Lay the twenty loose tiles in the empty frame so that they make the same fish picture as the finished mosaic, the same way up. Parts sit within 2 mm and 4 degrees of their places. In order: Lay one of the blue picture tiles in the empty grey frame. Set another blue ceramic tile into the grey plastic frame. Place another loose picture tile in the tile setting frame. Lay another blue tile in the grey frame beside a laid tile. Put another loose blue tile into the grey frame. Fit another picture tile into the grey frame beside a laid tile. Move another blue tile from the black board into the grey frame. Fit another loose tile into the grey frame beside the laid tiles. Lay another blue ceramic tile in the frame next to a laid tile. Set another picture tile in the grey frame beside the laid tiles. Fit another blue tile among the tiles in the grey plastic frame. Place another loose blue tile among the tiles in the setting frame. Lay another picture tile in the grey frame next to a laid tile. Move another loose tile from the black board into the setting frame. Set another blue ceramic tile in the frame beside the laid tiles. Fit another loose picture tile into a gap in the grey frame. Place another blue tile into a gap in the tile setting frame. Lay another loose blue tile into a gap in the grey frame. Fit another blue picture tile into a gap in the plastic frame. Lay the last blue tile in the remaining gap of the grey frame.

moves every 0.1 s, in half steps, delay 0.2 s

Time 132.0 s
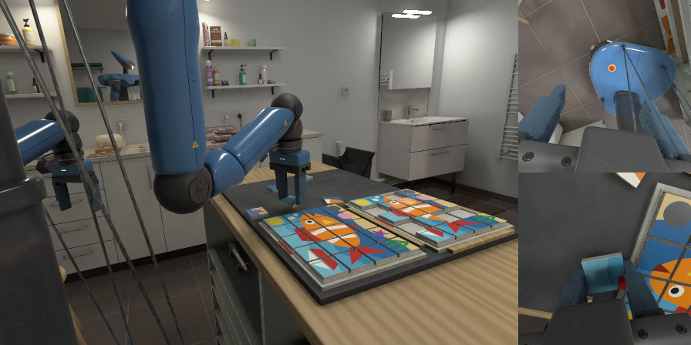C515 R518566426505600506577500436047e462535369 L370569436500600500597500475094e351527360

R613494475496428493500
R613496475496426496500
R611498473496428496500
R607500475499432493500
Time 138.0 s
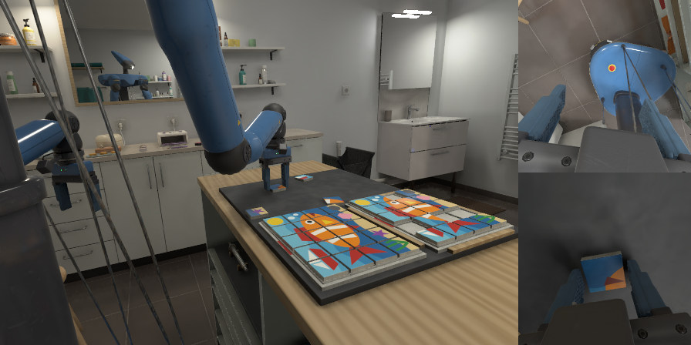C515 R506573477500600500592500539047e477528404 L370569436500600500597500475094e351526360

hold
R500498500
R500490500
R501478499
R512472495500506500500
R523472490500514500500
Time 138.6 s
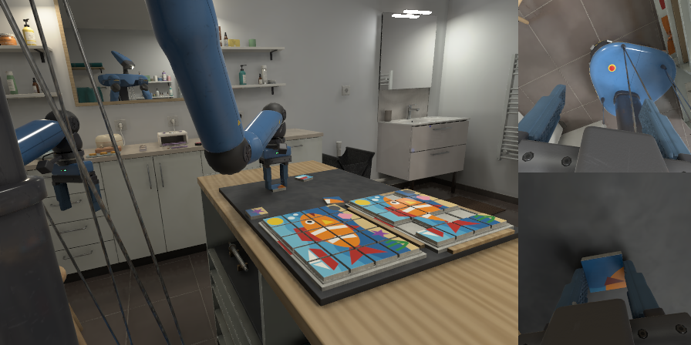C515 R506572477500600500592500539047e478528404 L370569436500600500597500475094e351527360

R542476478499524499500
R562482467497536497500
R582486457499548496500
R598488447499558496500
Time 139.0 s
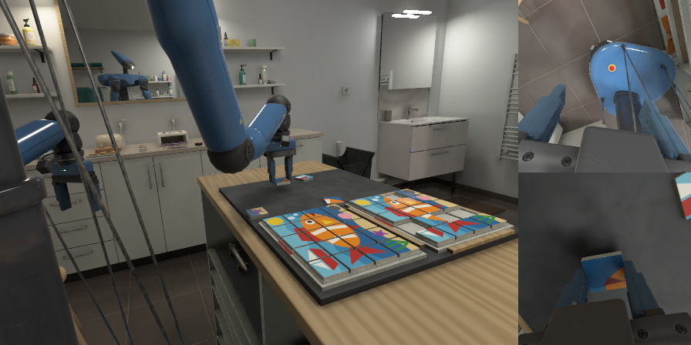C515 R513566474500600499597500526047e481528404 L370569436500600500597500475094e351527360

R607494442497562494500
R607498442497564494500
R608498444499564493500
R608498444500564492500
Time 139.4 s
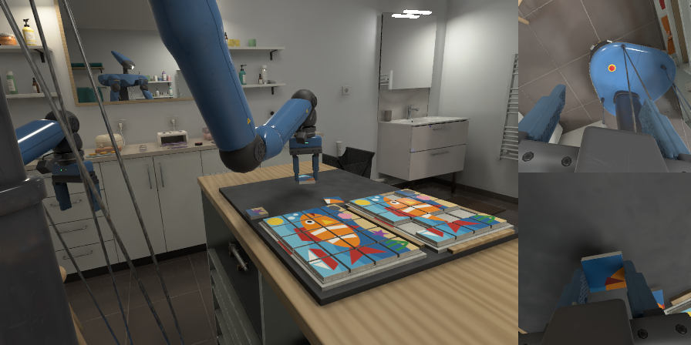C515 R535565462503600497598497482047e489527402 L370569436500600500597500475094e351527360

R608500444502564493500
R608500444502562493500
R604498445500560492500
R598500447500558492500
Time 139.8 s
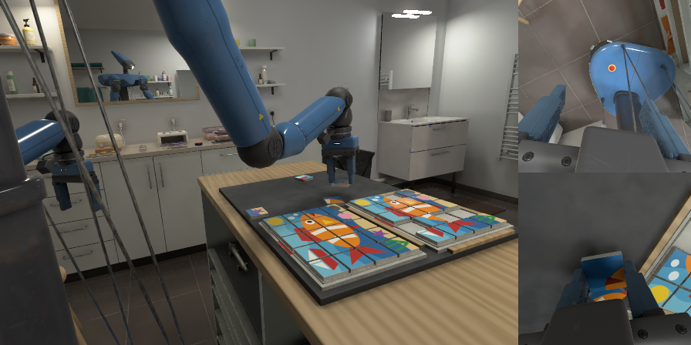C515 R560565450506600496577493437047e499523401 L370569436500600500597500475094e351526360

R584502455502550493500
R567504466503540494500
R545506478502526496500
R526506487500514497500
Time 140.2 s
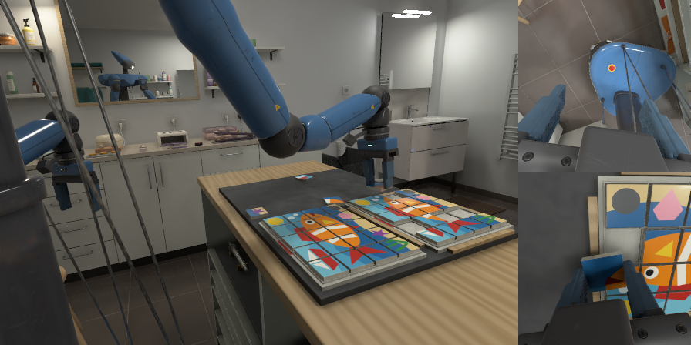C515 R580565439509599494545491411047e509518400 L370569436500600500597500475094e351526360

R509504495500506497500
R501500499
hold
hold
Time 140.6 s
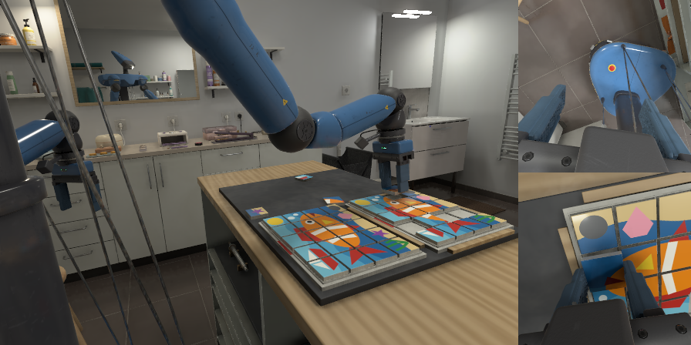C515 R585566437510599494536490407047e511517400 L370569436500600500597500475094e351527360

R499508499
R499518499
R499518499
R497514500
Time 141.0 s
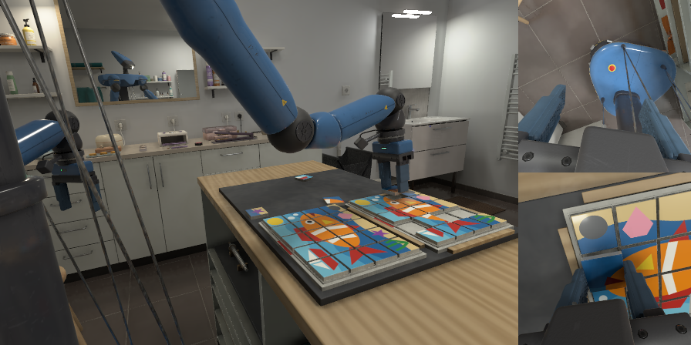C515 R585568437510599494536490407047e511518399 L370569436500600500597500475094e351527360

R496508501
R494502503499500501500
R497504503497500508500
R500506500495502513510
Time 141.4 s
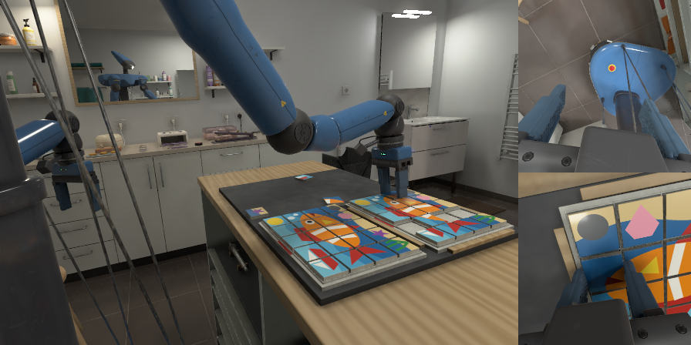C515 R584570437510599493536490407047e510518400 L370569436500600500597500475094e351526360

R501504499497502508509
hold
hold
R500498500
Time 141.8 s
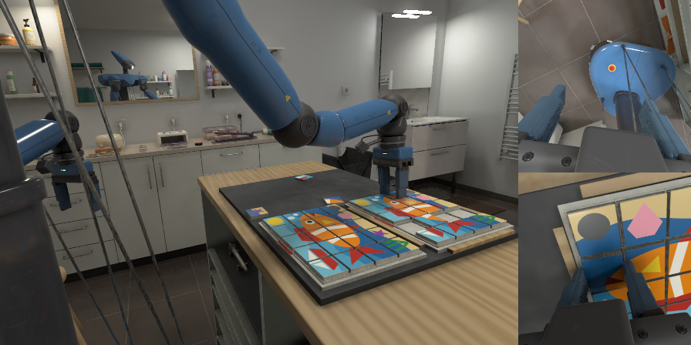C515 R584571437503600491536490407051e514515401 L370569436500600500597500475094e351526360

R500490500
R499480501
R493476510500498500500
R486476521500496500500
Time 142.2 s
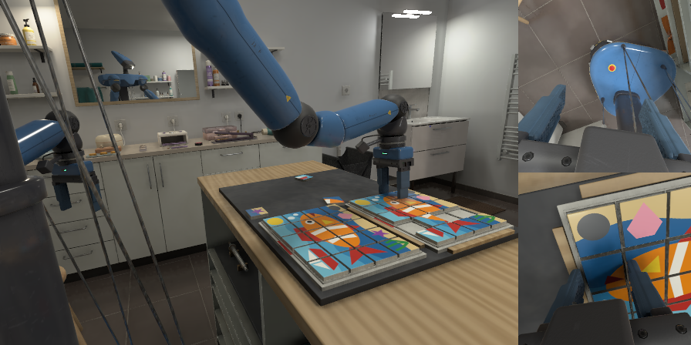C515 R584570437504600491536490407056e514515401 L370569436500600500597500475094e351527360

R473480536501496501500
R461484552503494503500
R446494569503492503500
R436498584503490503500
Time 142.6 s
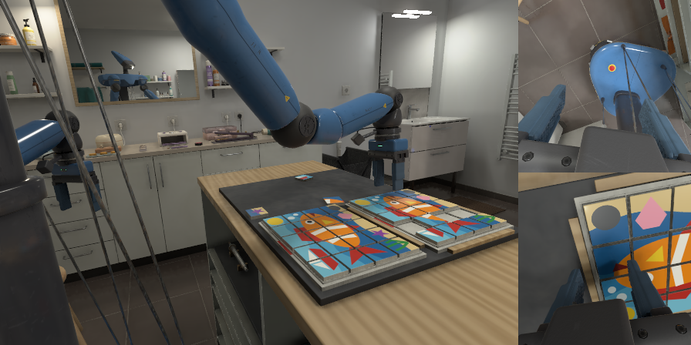C515 R580565443503600492538491408056e511515404 L370569436500600500597500475094e351527360

R431500591503488503500
R430500592504488502500
R430498592504490502500
R431498591504490502500
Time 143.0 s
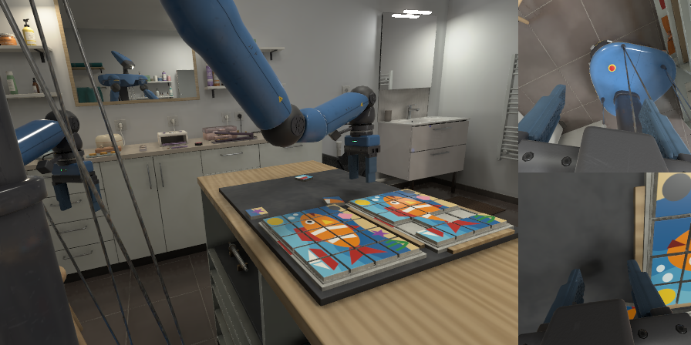C515 R565565461502600494546494411056e505515412 L370569436500600500597500475094e351527360

R431500591504488502500
R431500591504488502500
R433504589504490502500
R434508585504490504500
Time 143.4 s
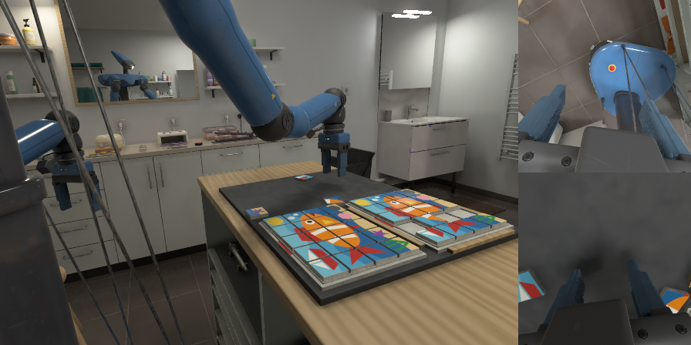C515 R550565481501600497553496415056e500512421 L370569436500600500597500475094e351527360

R446510571504490502500
R458510555503494500500
R470510536503496500500
R484506521
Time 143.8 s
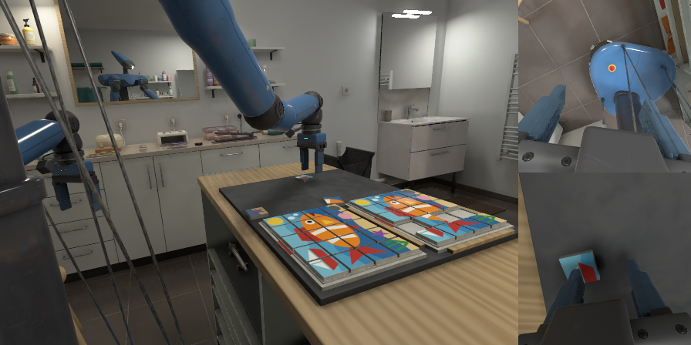C515 R536567498500600499559499419056e497506430 L370569436500600500597500475094e351527360

R494504508501498501500
hold
hold
hold
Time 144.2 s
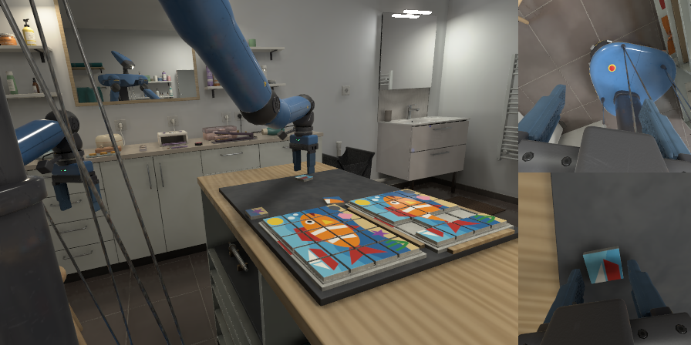C515 R533568503500600500561500421056e496505432 L370569436500600500597500475094e351526360

R500510500
R499520499
R499520499
R500518500
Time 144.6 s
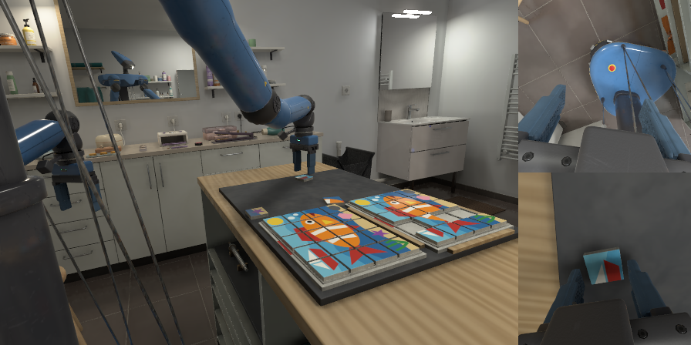C515 R533570503500600500561500421056e496505432 L370569436500600500597500475094e351527360

R500512500
R500508500500498500480
hold
hold
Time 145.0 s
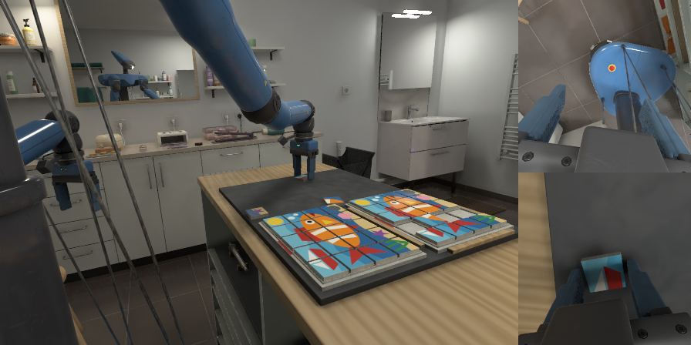C515 R533573502500600500561500421056e496504432 L370569436500600500597500475094e351527360

R499500499
hold
hold
R499498499
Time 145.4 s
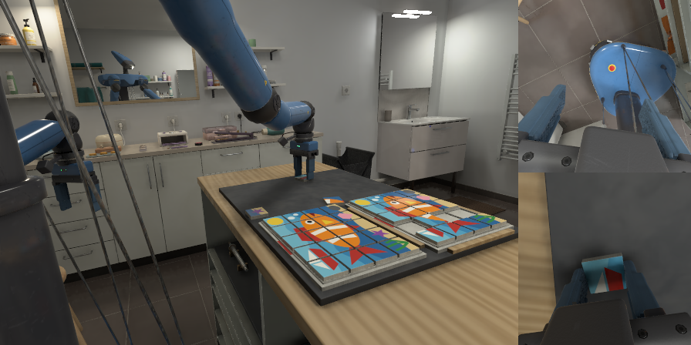C515 R533573503500600500561500421047e496504432 L370569436500600500597500475094e351526360

R499490499
R501478499
R505472490500498500500
R510472475500492500500
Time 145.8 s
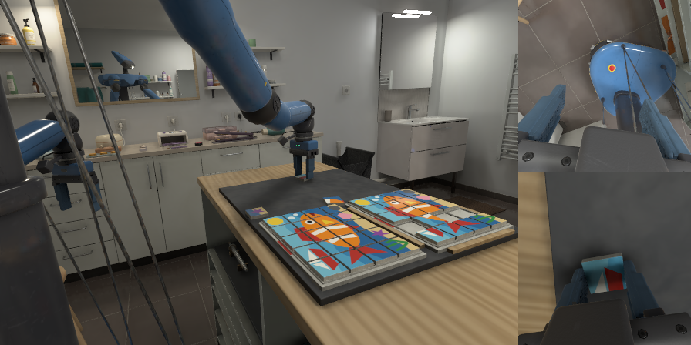C515 R533571502500600500561500421047e496505432 L370569436500600500597500475094e351527360

R517476454500484497500
R524480432500478497500
R532486408499470499500
R540490390497464497500
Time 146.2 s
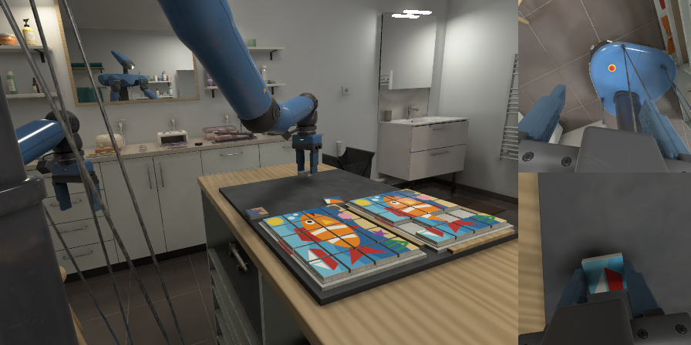C515 R537566493501600500570500428047e495512424 L370569436500600500597500475094e351527360

R543494381497462497500
R543498381496462496500
R543500381496462496500
R543500381494460497500
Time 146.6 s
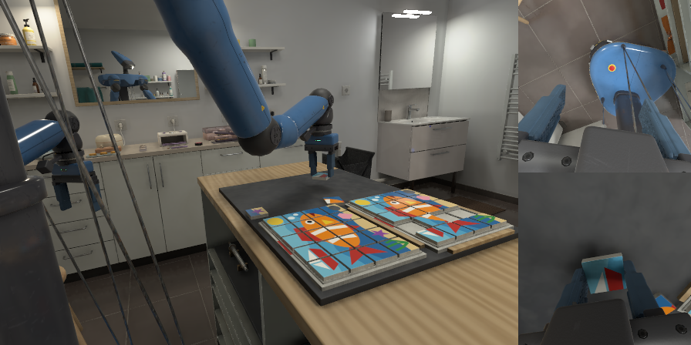C515 R546564468503600500587497451047e494523408 L370569436500600500597500475094e351527360

R545500380494460497500
R545500380497462497500
R545500380497462497500
R543502381494460497500
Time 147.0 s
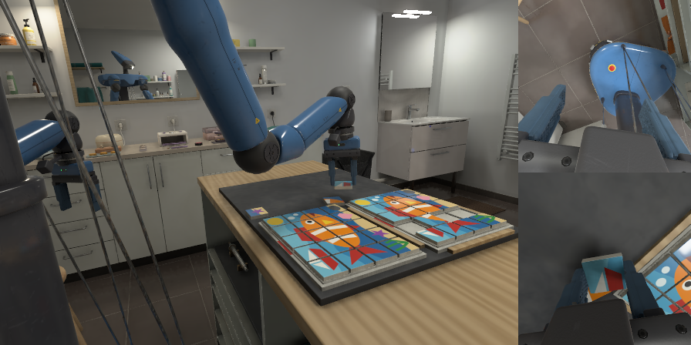C515 R556564442506600499598494479047e492528394 L370569436500600500597500475094e351527360

R543502381493460495500
R543500381494462497500
R543500384494462497500
R543500390494464497500
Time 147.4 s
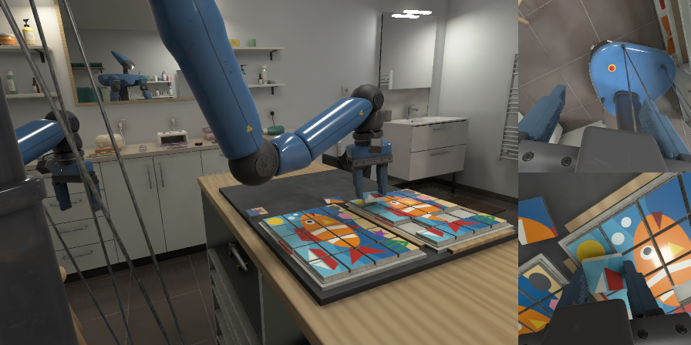C515 R565564416508600498599492509047e491530384 L370569436500600500597500475094e351527360

R535502405494470497500
R527506426496476498500
R518508451496484498500
R512506472497490497500
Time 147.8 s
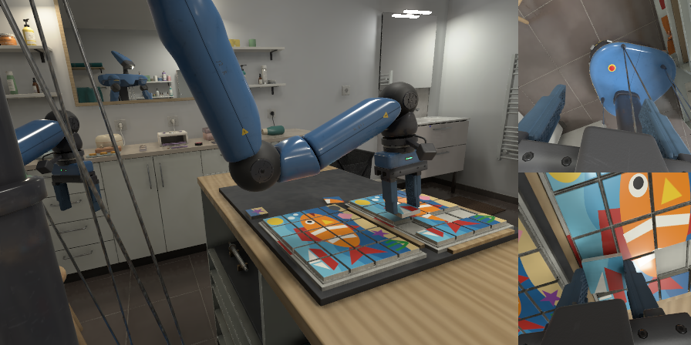C515 R573565395510599498594491532047e493531378 L370569436500600500597500475094e351526360

R506504489
hold
hold
hold
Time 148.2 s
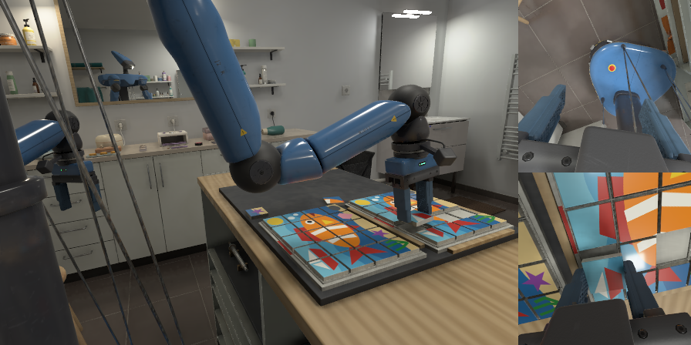C515 R575566391512599497593490536047e493531377 L370569436500600500597500475094e351526360

R499508501499500501500
R499518501
R499518501500500503500
R499512501
R497506503
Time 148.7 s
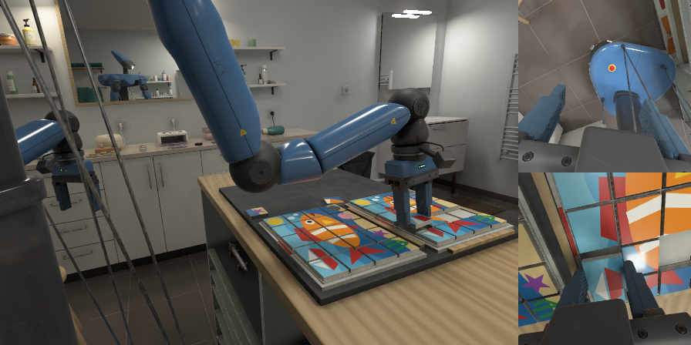C515 R574569391511599496593491536047e493531377 L370569436500600500597500475094e351527360

R494504503
R496504501507500502500
R500504500513500505510
R500504500510500505509
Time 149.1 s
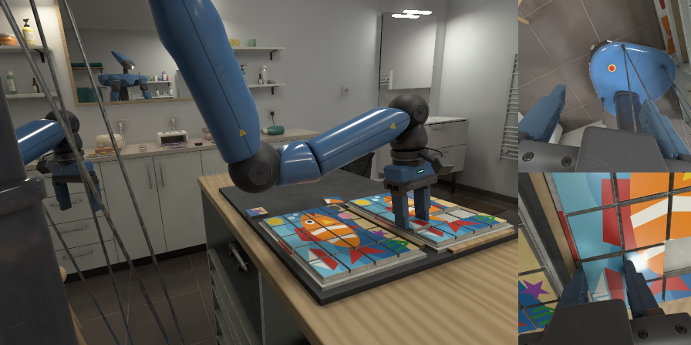C515 R574570392510599497593492536047e492531377 L370569436500600500597500475094e351526360

hold
hold
hold
hold
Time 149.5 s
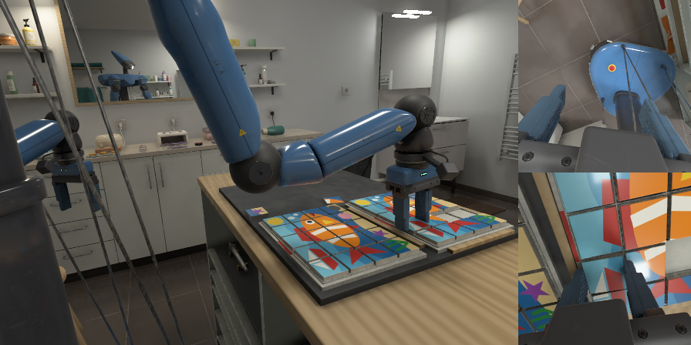C515 R574571392508600503593492536051e493531377 L370569436500600500597500475094e351526360

R499498499
R499488499
R499480501
R491476505
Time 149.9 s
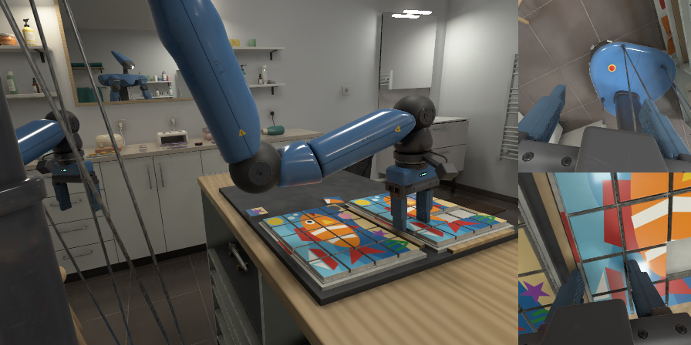C515 R574570392508600503593492536056e493531376 L370569436500600500597500475094e351527360

R477476510
R454480518
R434486528
R412494537
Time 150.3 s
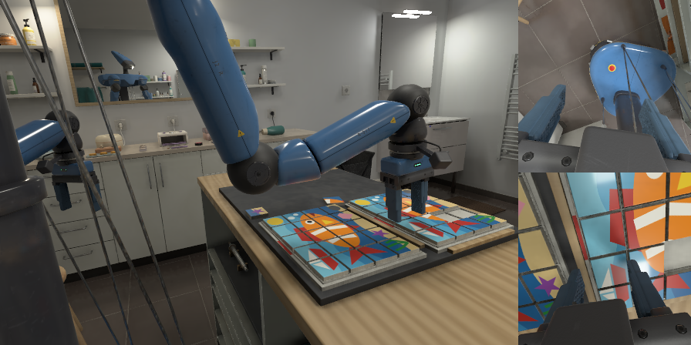C515 R568565394508600503593492536056e489532377 L370569436500600500597500475094e351527360

R395498545
R386500548501500499500
R383500550
R383500550504500502500
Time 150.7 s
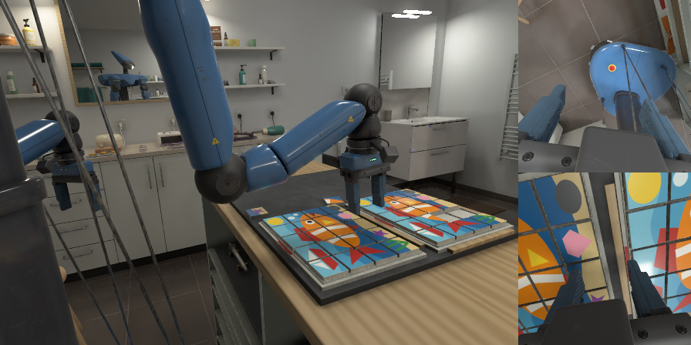C515 R546564403509600503593491536056e472535374 L370569436500600500597500475094e351527360

R385500549
R385500549503500503500
R385502549503500506500
R388506549502500509500
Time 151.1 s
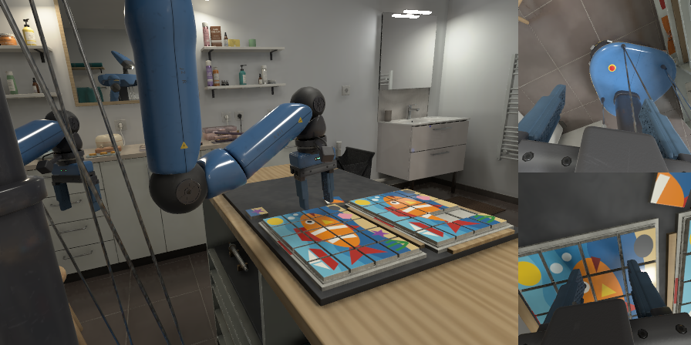C515 R521564414509600504593490536056e457535366 L370569436500600500597500475094e351527360

R393510547500500508500
R408512539497500508500
R428512531497500508500
R452510522498500507500
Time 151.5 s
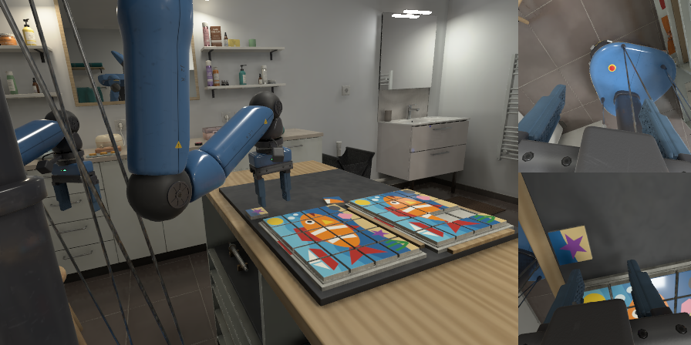C515 R497566423504600503593495536056e456534357 L370569436500600500597500475094e351527360

R473510514497500506500
R486506508
hold
hold
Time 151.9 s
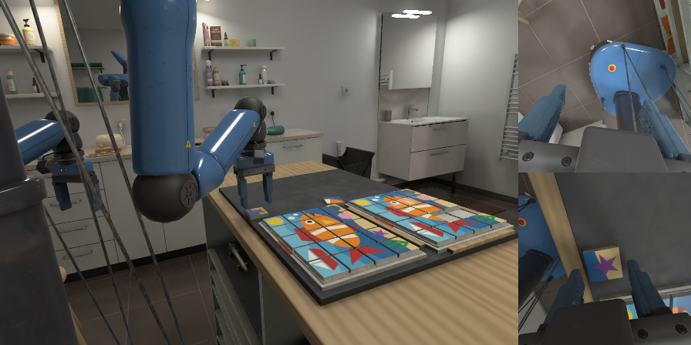C515 R490568426501600501593499536056e458534357 L370569436500600500597500475094e351527360

hold
R501512499499502501500
R503524497
R501524499
R500518500
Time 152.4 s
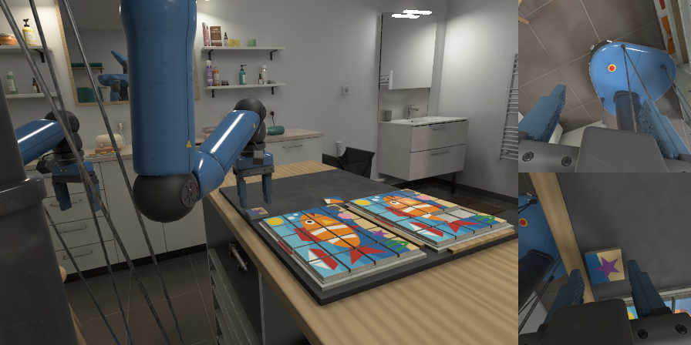C515 R490569426500600500594500535056e457534356 L370569436500600500597500475094e351527360

R500514500
R500508500500500500480
hold
R501500501
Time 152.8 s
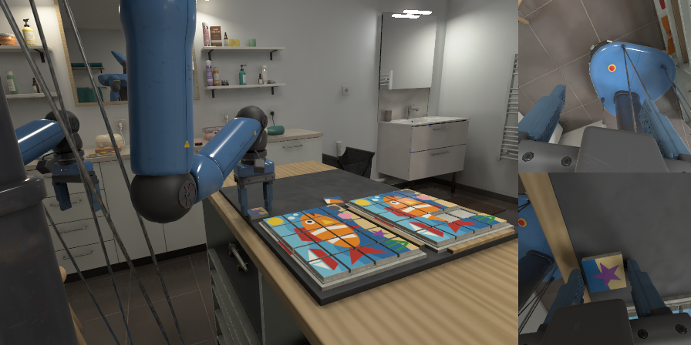C515 R490573426500600500594500535056e457534356 L370569436500600500597500475094e351526360

hold
hold
hold
R500498500
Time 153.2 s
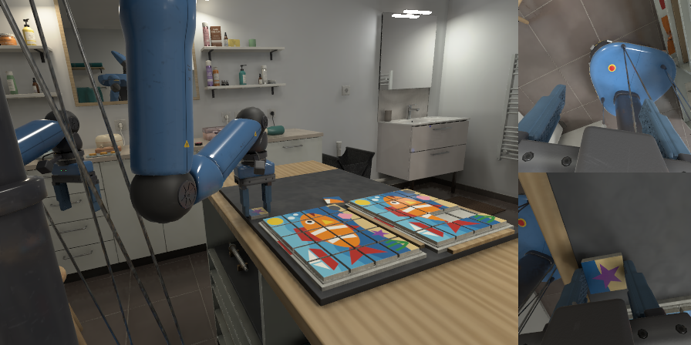C515 R490574426500600500594500535047e457534356 L370569436500600500597500475094e351527360

R500488500
R501478499
R513474496501500499500
R527474494504500496500
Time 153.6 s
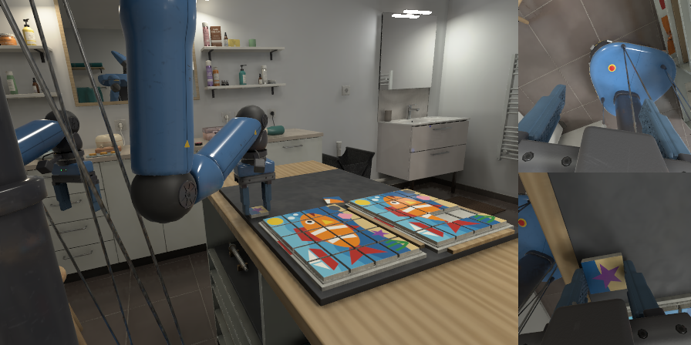C515 R491571426500600500594500535047e457534356 L370569436500600500597500475094e351527360

R549476491506500495500
R573480487505500493500
R598486483503500492500
R617488479502500490500
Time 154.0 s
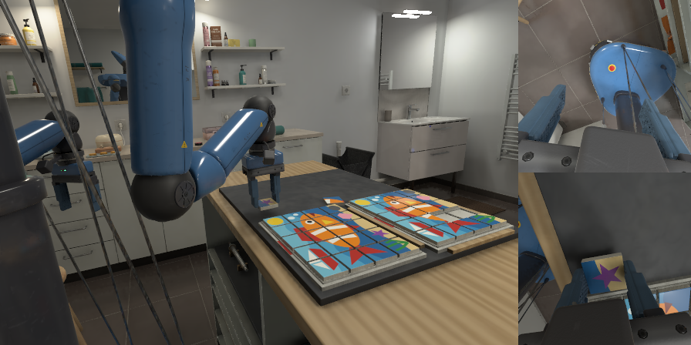C515 R501566424503600504594496535047e456534360 L370569436500600500597500475094e351527360

R626492477498500491500
R630496476495500494500
R631498477494500497500
R631500477494500497500
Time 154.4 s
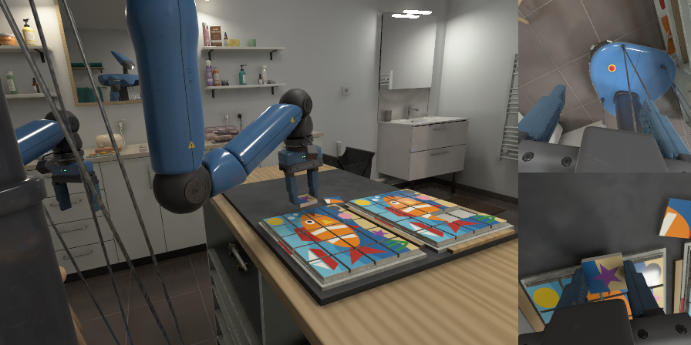C515 R528564420508600504593491535047e465535372 L370569436500600500597500475094e351526360

R628500477493500498500
R628500477493500501500
R628498477494500503500
R628498477494500503500
